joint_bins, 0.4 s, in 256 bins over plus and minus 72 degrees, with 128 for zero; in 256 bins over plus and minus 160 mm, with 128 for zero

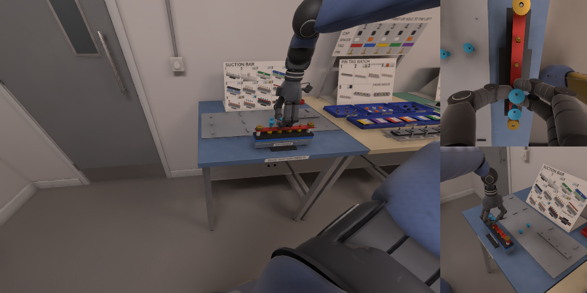R joints 2 129 2 125 -69 34 -26, 501 -539 104, -2 1 -100, -92 38 2, 0, tips 0 -13 158, 15 9 160, -15 9 160. Torso joints 458. Base. Camera 129 -47 428, 69 -36 -63, -47 -88 0

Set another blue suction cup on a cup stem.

127 128 128 129 128 127 129 0 128 128 128 128 128 128 128 128 128 128 128 128 128
